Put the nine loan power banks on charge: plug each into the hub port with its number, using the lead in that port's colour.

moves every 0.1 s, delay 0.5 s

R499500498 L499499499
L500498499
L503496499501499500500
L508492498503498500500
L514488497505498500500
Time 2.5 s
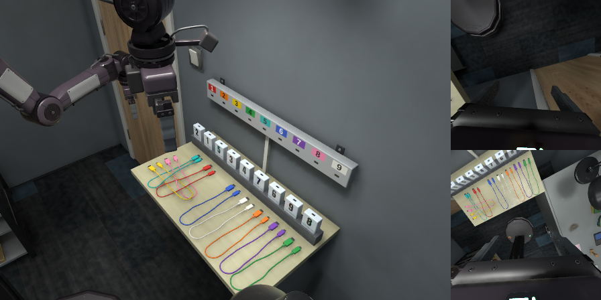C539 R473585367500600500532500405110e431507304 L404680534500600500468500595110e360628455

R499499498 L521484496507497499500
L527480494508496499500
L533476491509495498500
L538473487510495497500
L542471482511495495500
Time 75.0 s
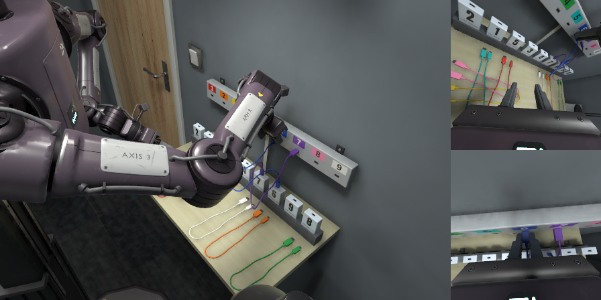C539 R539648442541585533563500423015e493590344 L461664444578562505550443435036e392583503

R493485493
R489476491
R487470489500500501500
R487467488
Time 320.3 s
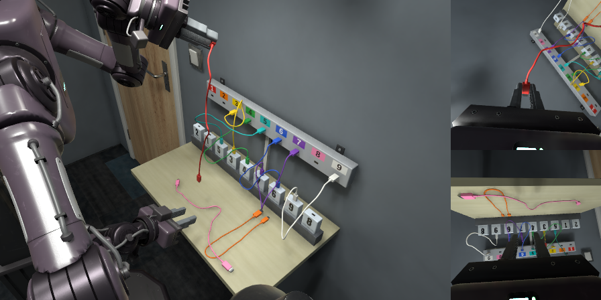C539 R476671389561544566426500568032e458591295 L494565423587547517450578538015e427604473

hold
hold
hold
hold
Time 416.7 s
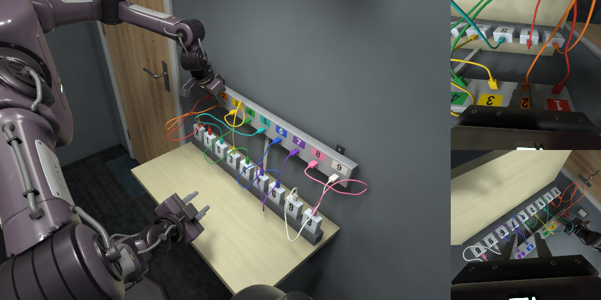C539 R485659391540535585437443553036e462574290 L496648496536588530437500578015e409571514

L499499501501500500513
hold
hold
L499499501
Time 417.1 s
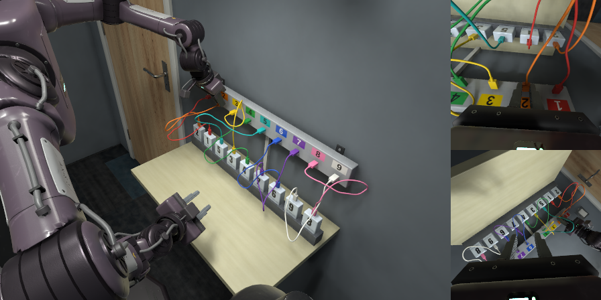C539 R485659391540535585437443553036e462573290 L496648496537588530437500577015e409571515

L498498500
L495491498
L492482495
L488472492e499486503
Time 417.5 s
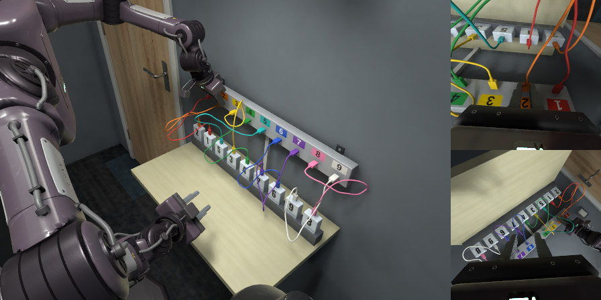C539 R485659391540535585437443553036e462573290 L496648496537588531437499577026e409571514

L484464488499501500500e498477504
L476464484498508500500e487469510
L467472480496516501500e474467515
L460489477494523502500e460483518
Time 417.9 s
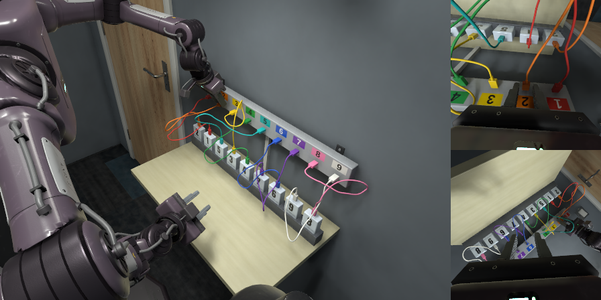C539 R485659391540535585437443553036e462573290 L495645495537588531437499577028e409570515

L456504474492527502540e452501518
L453509469491522503540e460507513
L452507463492513504540e476505507
L457505463494506506540
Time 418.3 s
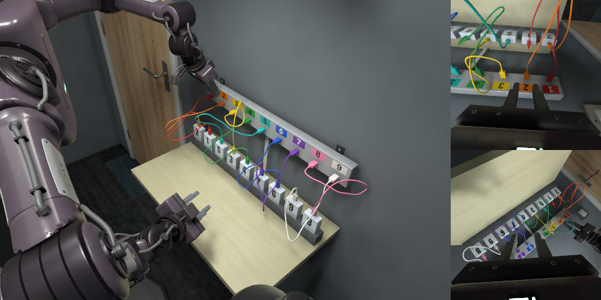C539 R485659391540535585437443553036e462573290 L487631489540588526444501583028e402558519

L464503467495502506530
L474502475496500505500
L481502483497499504500
L489501492
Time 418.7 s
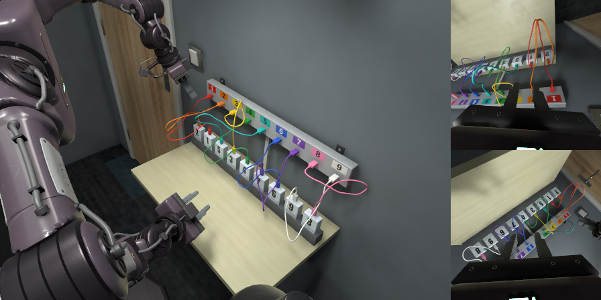C539 R484659392540535585437443553036e462573290 L468632477541591502473510596033e386558525

L495500498
hold
hold
hold
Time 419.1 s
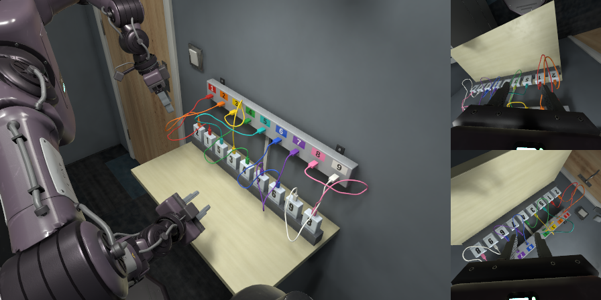C539 R485659391540535585437443553036e462573290 L455633465535594496475514596068e386559525

hold
hold
hold
hold
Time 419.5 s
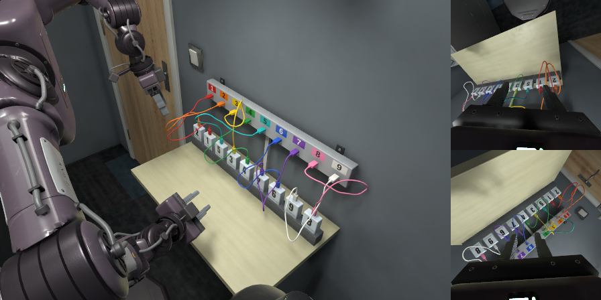C539 R485659391540535585437443553036e462573290 L453633463533594494474515595070e386559525

hold
hold
hold
hold
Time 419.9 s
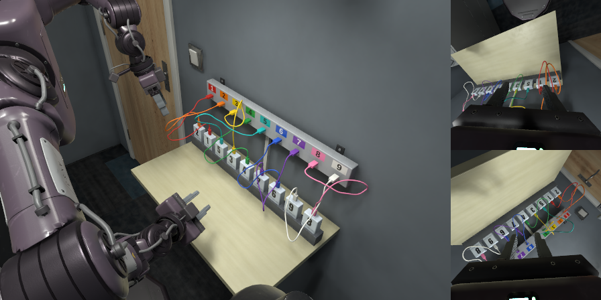C539 R485659391540535585437443553036e462573290 L453633462533594494474515595070e386559525

hold
hold
hold
hold
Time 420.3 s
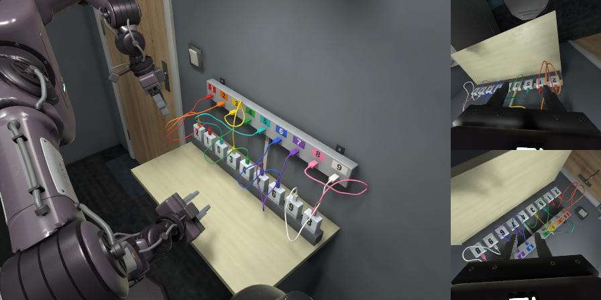C539 R485659391540535585437443553036e462573290 L453633462533594494474515595070e386559525

done
